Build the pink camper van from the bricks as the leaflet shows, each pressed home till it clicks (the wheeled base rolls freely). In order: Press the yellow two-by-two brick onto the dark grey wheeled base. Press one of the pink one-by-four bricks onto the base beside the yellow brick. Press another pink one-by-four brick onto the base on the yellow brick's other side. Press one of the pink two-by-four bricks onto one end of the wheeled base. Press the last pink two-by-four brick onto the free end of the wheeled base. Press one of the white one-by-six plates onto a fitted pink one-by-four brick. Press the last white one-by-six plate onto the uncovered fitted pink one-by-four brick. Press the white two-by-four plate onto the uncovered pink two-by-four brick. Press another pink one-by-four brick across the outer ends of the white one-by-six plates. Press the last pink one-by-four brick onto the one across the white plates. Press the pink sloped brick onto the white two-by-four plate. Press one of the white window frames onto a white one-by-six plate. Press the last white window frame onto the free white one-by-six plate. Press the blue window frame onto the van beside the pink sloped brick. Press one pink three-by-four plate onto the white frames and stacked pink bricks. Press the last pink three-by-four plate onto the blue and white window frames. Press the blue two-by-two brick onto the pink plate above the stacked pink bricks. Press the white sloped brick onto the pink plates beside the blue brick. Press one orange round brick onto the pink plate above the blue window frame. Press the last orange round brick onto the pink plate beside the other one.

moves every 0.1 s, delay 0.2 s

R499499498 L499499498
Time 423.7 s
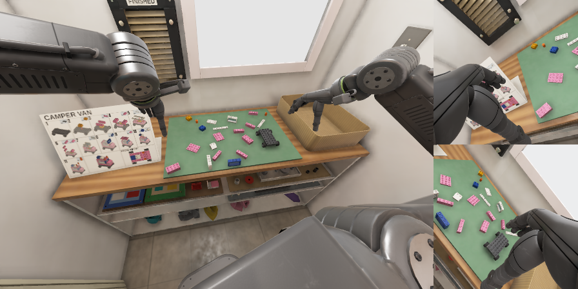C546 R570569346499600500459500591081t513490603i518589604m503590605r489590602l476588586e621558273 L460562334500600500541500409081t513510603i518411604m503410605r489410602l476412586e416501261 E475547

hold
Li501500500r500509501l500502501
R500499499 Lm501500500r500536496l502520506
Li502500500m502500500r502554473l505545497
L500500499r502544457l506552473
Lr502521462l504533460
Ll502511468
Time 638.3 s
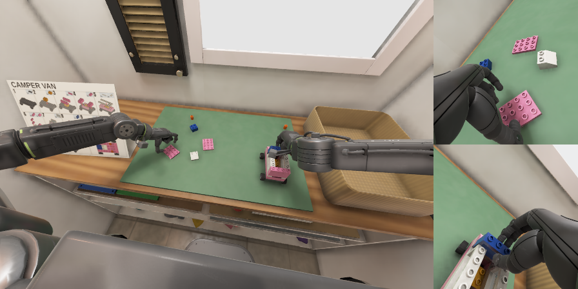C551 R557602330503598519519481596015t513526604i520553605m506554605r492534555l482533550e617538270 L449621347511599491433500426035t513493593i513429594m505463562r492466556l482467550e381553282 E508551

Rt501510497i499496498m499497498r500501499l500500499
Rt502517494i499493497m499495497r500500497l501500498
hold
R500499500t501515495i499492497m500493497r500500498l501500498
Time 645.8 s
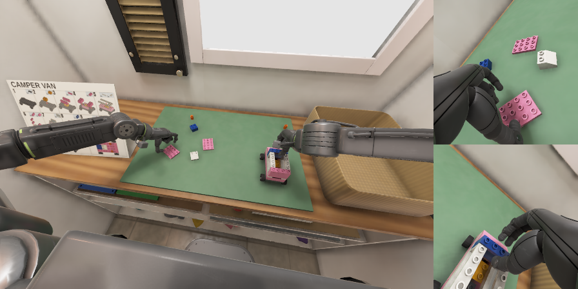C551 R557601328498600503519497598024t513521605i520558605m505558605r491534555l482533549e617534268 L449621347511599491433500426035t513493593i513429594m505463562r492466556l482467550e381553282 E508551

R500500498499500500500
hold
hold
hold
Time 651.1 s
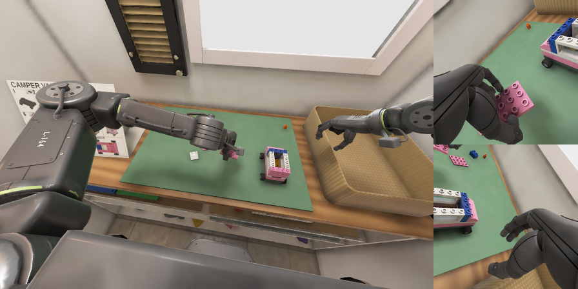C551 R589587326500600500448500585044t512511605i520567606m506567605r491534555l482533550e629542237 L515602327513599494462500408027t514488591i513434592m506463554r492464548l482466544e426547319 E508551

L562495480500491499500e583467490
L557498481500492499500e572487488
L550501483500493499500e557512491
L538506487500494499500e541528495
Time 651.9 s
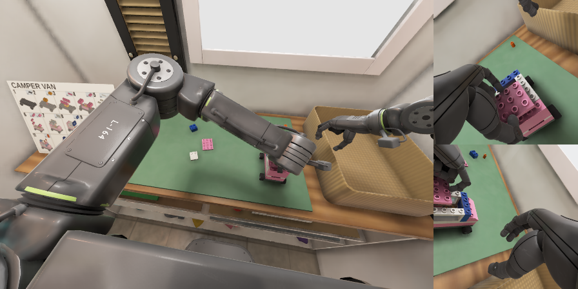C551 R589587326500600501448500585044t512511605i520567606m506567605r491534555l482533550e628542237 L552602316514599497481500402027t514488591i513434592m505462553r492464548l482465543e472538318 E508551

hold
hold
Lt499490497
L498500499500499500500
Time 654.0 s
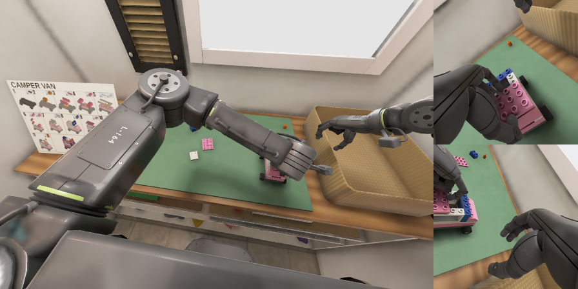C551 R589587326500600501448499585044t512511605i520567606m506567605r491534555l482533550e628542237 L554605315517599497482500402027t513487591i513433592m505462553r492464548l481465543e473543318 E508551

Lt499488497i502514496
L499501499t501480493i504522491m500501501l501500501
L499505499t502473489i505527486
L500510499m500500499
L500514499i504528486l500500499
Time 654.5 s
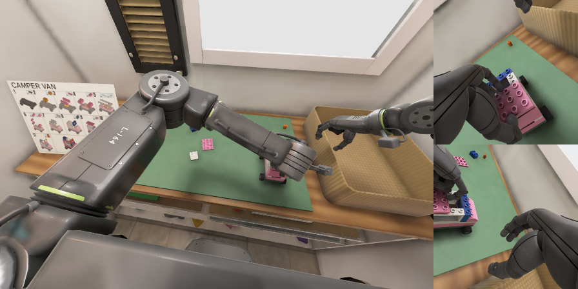C551 R589587326500600501448499585044t512511605i520567606m506567605r491534555l482533550e628542237 L554605315517599497482500402026t513487591i514433592m506462554r492464548l482465543e473544318 E508551

L501516499t502473489
L502515499e502514500
hold
hold
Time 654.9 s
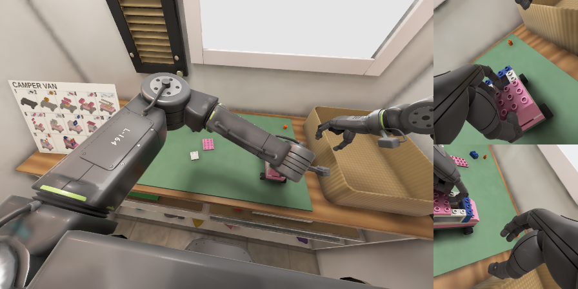C551 R590587326500600501448499585044t512511605i520567606m506567605r491534555l482533550e629542238 L554606316517599498482501402026t515485590i516430590m506462552r492464547l482465543e474545319 E508551

Lt501475492i502530489
hold
hold
hold
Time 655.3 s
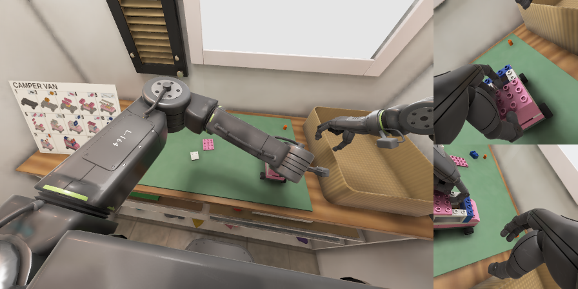C551 R590588326500600501448500585044t512511605i520567606m506567605r491534555l482533550e629542238 L555607316517598498483501402025t514484589i519429590m506462552r492464547l482465543e474547319 E508551

hold
hold
L502507498t501486497i497520495
L502504498t500499500i499502500
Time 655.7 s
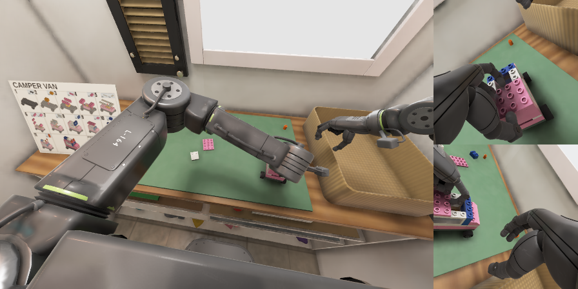C551 R590588326500600501448500585044t512511605i520567606m506567605r491534555l482533550e629542238 L555607316518598498483501401025t514484589i521430590m506462552r492464547l482465543e474547319 E508551

L502501498t500501500i500499502e502497499
L501499498t501502500i502498503e502494499
R499499499 Lt501503500i502498504
L499495498t500503500i502498504
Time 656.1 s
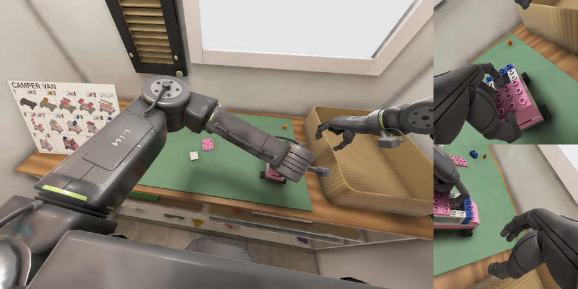C551 R589587326500600501448500585044t512511605i520567606m506567605r491534555l482533550e629541237 L554607315517599497482500402026t513484589i521429590m506462552r492464547l482465543e473546318 E508551

L498484499500501500500t500504501i500498503m500500501r500500501l500500501e497486500
L494473502500503500500t500505502i496500501m500501504e493477500
L481473512500511500500t500505503i494502499m500500505r500503503l500502504e472469504
L464482522500519501500t500504502i493502498m500500505r500501503l500501503e447470508
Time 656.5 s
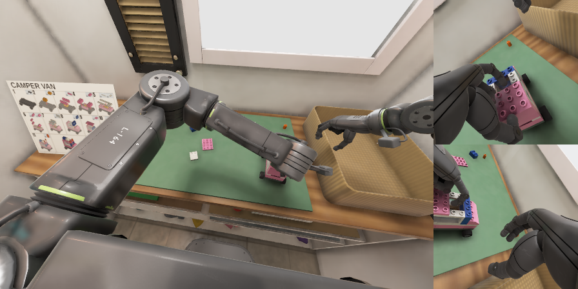C551 R589587326500600501448499585044t512511605i520567606m506567605r491534555l482533550e628542237 L554604315517599497481500402031t514488590i522426595m506462553r492464548l482465543e473544318 E508551

L451494530500526501500m500500505r500503504l500502505e429487510
L445504534500530501500t499501501i497501500m500501504
L444511535500531500500i498500500m500501504r500501503l501501502
L444515535500531500500t499500500l501500501
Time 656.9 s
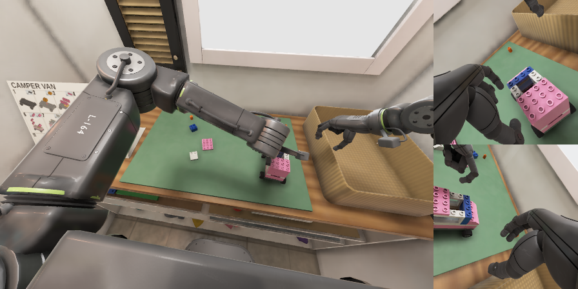C551 R589587326500600501448499585044t512511605i520567606m506567605r491534555l482533550e628542237 L543598322515599494460500408035t514493593i515428593m506463559r492466552l482467548e458535320 E508551

L445517534500531501500i499500500l501500501e438505491
L445518534501531501500r500500501l500500501e448501488
L446519534501530500500r500500501
L446520535501530500500
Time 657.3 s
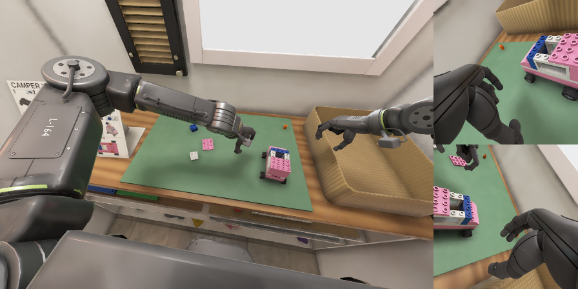C551 R589587326500600501448499585044t512511605i520567606m506567605r491534555l482533550e629542237 L524604334510599488429499429034t513493593i513428594m505464562r492467554l482467549e433538320 E508551

L447521535502530499500r500499501
L448522534502530499500
L452522530501528499500
L458521525501525499500
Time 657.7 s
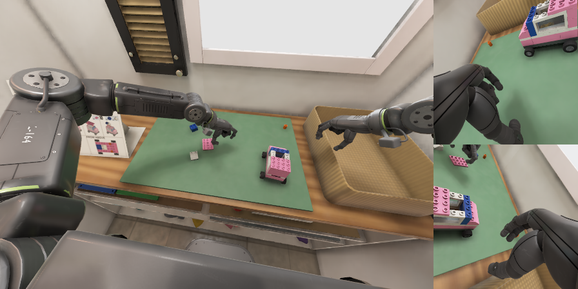C551 R589587326500600501448499585044t512511605i520567606m506567605r491534555l482533550e629542237 L506611347505599487409499458034t513493593i513428594m505464562r492466555l482467550e419541316 E508551

L467520519501520500500
L475518513501514500500
L486512507501508500500
L493505503
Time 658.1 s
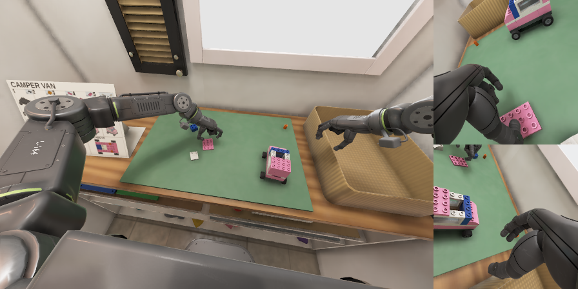C551 R589587326500600501448499585044t512511605i520567606m506567605r491534555l482533550e629542237 L492618355502599486401500484034t513493593i513428594m505464562r492466555l482467550e413554314 E508551

hold
hold
hold
L500507499
L500514499e505504502
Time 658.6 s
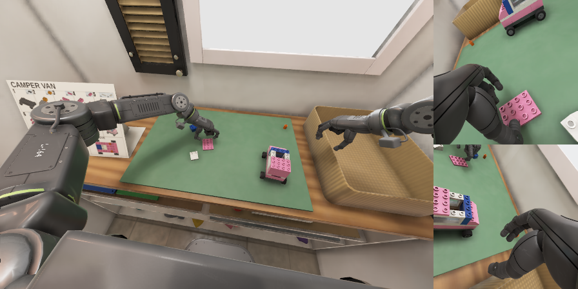C551 R589587326500600501448499585044t512511605i520567606m506567605r491534555l482533550e629542237 L490620357502599486401500489034t513493593i513428594m505464562r492466555l482467550e414557313 E508551

L499519499
L499518499t500499499i500502498
L499516499t500497499i500503500
L500513499t500498498i500502498
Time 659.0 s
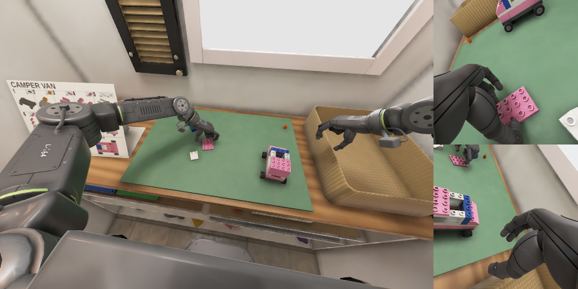C551 R589587326500600501448500585044t512511605i520567606m506567605r491534555l482533550e629542237 L490625357502599487401500489034t513493593i513428594m505464562r492466555l482467550e415558314 E508551

L500509499t500495499i500504499
Lt500496499
Li500504500
L499500499t501495500i500501500
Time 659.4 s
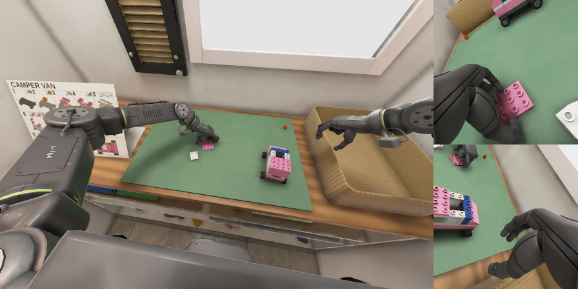C551 R589587326500600501448500585044t512511605i520567606m506567605r491534555l482533550e629542237 L490629357502599486401500489028t513489591i513432592m505464562r492466555l482467550e416561314 E508551

Lt500499499i500502499
L499499499t501496499i501505499m500500498r500500499l500500499
L503492497500498500500t500496499m500500497r500500497l500500498
L509483495500495500500
L520474491500490501500t500494499i501506498m500500497l501500498
L531470486500485501500i500507498m500500497r500500498l501499498
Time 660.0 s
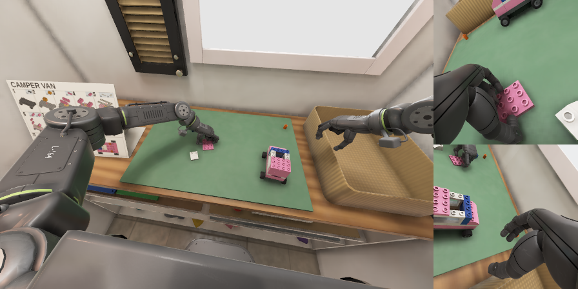C551 R589587326500600501448500585044t512511605i520567606m506567605r491534555l482533550e629542237 L490629357502599486401500488026t513487591i513433592m506464561r492466554l482467549e415561314 E508551

Re500499501 L542467482500479500500t501493499i501508498r500500498e514461509
L550466479500475500500t500492498m500500497r500500498l500500498
L555467476500473500500t500491498i501509498r500500498l500500498
L557469475499471500500
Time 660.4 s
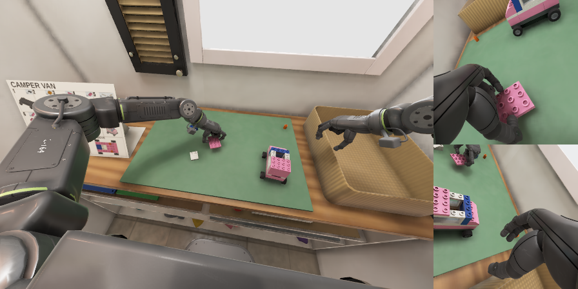C551 R589587326500600501448500585044t512511605i520567606m506567605r491534555l482533550e629542237 L499620353502599487404499473026t513488591i513433591m506464557r492466552l483467547e417552315 E508551

L558471474499470499500t500491498i501510497m500499498r499500498l500499498
L559473474499470499500
L559474475500469499500e557482504
L560475475500469499500m500499499r500499499l500499499e563486501
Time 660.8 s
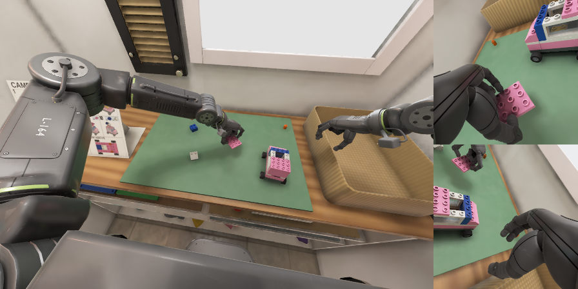C551 R589587326500600501448500585044t512511605i520567606m506567605r491534555l482533550e628542237 L519609345506599488418498443026t513487591i513433592m506463555r492466549l482466544e431535319 E508551

L560478475500468499500e569489497
L560481474500469499500
L555487475500471499500
L548494478500475499500r500499499e558515491
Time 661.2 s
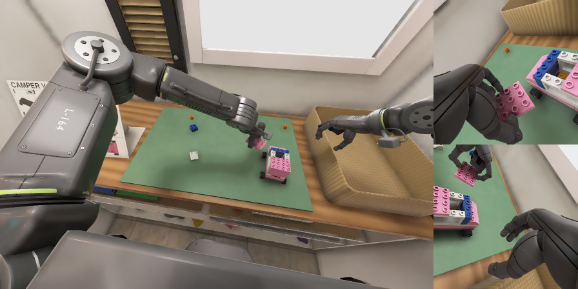C551 R589587326500600500448500585044t512511605i520567606m506567605r491534555l482533550e628542237 L539601337509599490443497418027t513487591i513433592m506462553r492465548l482465543e451529319 E508551

L532505485500483499500e539527496
L517513492e521532501
L505513497500496500500e509524502
hold
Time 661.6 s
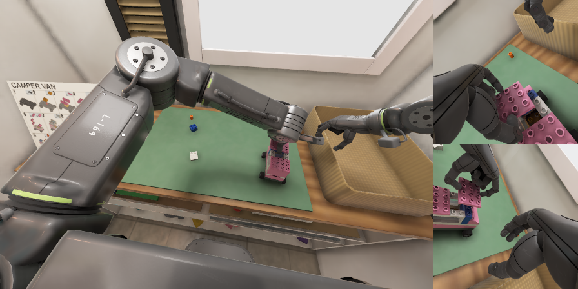C551 R589587326500600501448499585044t512511605i520567606m506567605r491534555l482533550e628542237 L556599330512599493470497405027t513487591i513433592m506462553r492465547l482465543e471532317 E508551

hold
hold
hold
L499499499
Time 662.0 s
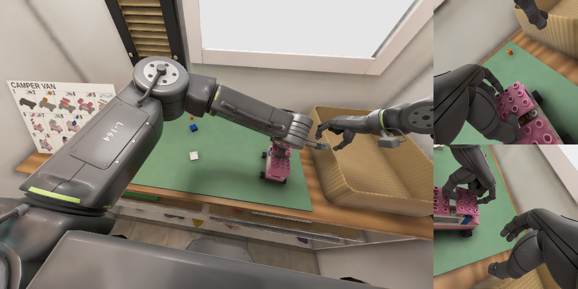C551 R589587326500600501448500585044t512511605i520567606m506567605r491534555l482533550e628542237 L558602329512599494474497404027t513487591i513433592m506462553r492464547l482465543e473538317 E508551

L498501497500501497500
L497503494499502493500e488515506
L496505493499502491500e483522508
L496504495
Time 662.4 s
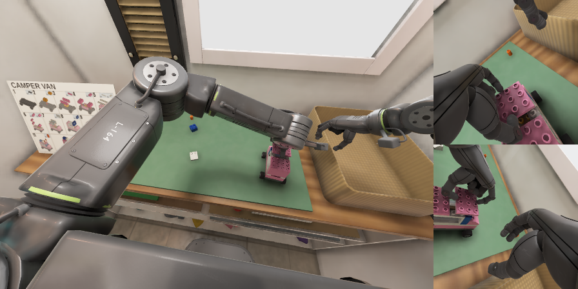C551 R589587326500600501448499585044t512511605i520567606m506567605r491534555l482533550e628542237 L558603329514599494473498404027t513487591i513433592m506462553r492464547l482465543e473538317 E508551

L497503497
L499501497
L499501497
hold
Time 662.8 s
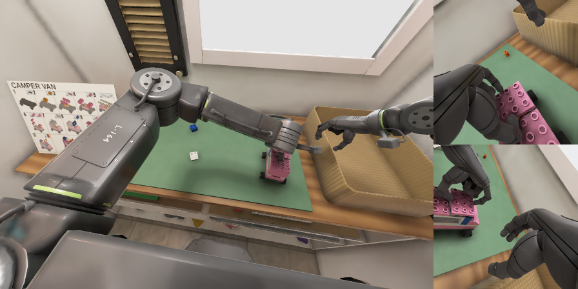C551 R589587326500600501448500585044t512511605i520567606m506567605r491534555l482533550e628542237 L558604327520598493472499404027t513487591i513433592m506462553r492464547l482465543e469543319 E508551

L498501499
L499502500
L499502499
hold
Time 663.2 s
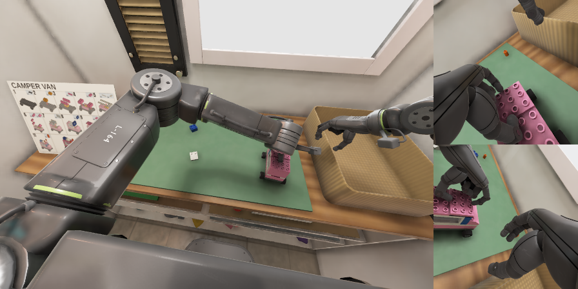C551 R589588326500600501448499585044t512511605i520567606m506567605r491534555l482533550e628542237 L558605327520598493472499404027t513487591i513433592m506462553r492464547l482465543e468544319 E508551

L499501499
hold
hold
hold
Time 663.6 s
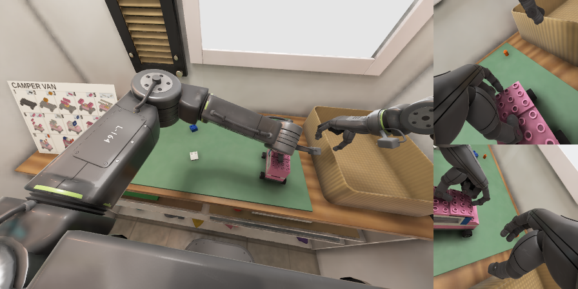C551 R589587326500600501448499585044t512511605i520567606m506567605r491534555l482533550e628542237 L558605327520598493472499404027t513487591i513433591m506462553r492464547l482465543e469544319 E508551

hold
Lt499494498i501507498
L499500499t500498500i501502500
L499499499t500501500i500499500
Lt499502500
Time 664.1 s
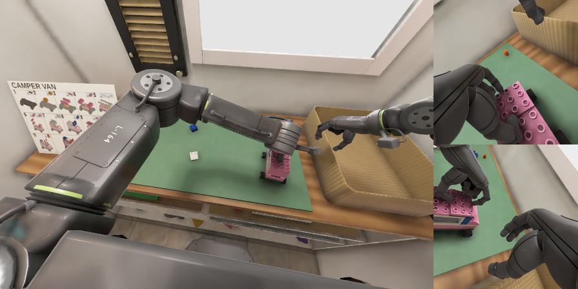C551 R589588326500600501448499585044t512511605i520567606m506567605r491534555l482533550e628542237 L558605327520598493472499404027t513487591i513433591m506462553r492464547l482465543e469544319 E508551

Lt498503500i499497500
L499498499t500503501i500497501
L499493499t501505503i500496503
L499488499500501500500t500496500i500503500m500502509r500502508l500502507
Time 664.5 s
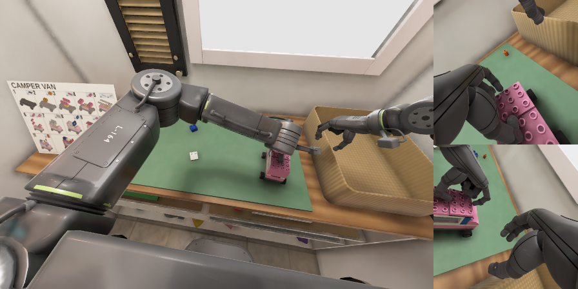C551 R589588326500600501448499585044t512511605i520567606m506567605r491534555l482533550e628542237 L558605327520598492472498404029t513489591i513432591m506462553r492464547l482465543e468544319 E508551

L499490499500506500500t501489499i501510499
L499494499501512500500i501511498r500501507
L499499499501517500500t501494498i501506499
L499500499501519499500t500500499i501505500
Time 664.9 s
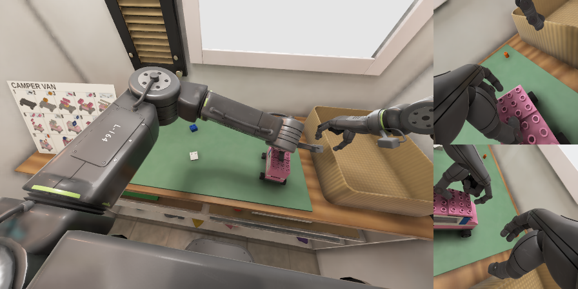C551 R589587326500600501448499585044t512511605i520567606m506567605r491534555l482533550e628542237 L558602327520598492470498405026t513487592i513433592m506464560r492466553l482467548e468543319 E508551

L499501499501519499500e490499502
L499501499501519500500i500502500
L499501499501519500500t500497500
L499500500501518500500t500495499i501506498m500500499r500500499
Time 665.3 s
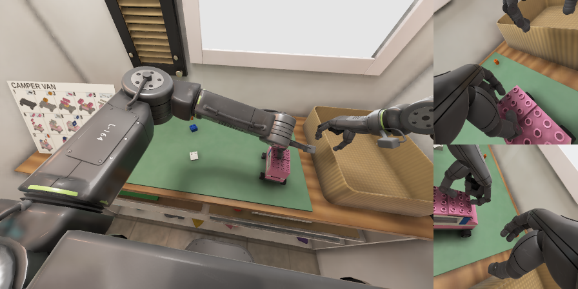C551 R589587326500600501448499585044t512511605i520567606m506567605r491534555l482533550e628542237 L558602327518598489451500413017t514482590i514442592m505464562r492466555l482467550e464543320 E508551

L499500500501513499500t500499500i500501500m500499500r499500500
Lt500497499i500503499r500500499
Lt500500501i499497501m500500501r500500501
hold
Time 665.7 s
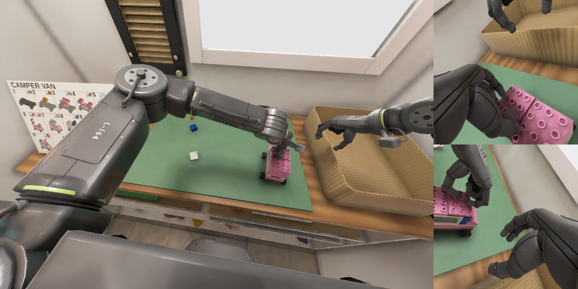C551 R589587326500600501448499585044t512511605i520567606m506567605r491534555l482533550e628542237 L558602327516598487434501425012t514479590i515445591m506464562r492466555l482467550e461542321 E508551

hold
L498500498499500501500i500499500
L497501497499499501500
L498507497499499501500
L498513497
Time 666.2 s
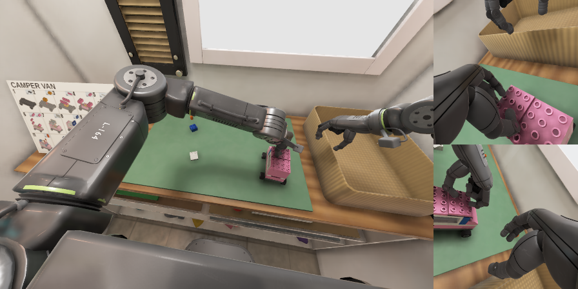C551 R589587326500600501448499585044t512511605i520567606m506567605r491534555l482533550e628542237 L558603327516598486432501427013t514479591i514443592m506464563r492466556l482467550e461543321 E508551

L499515498
L499516498
L499515499t500501501
L500513499i499499503
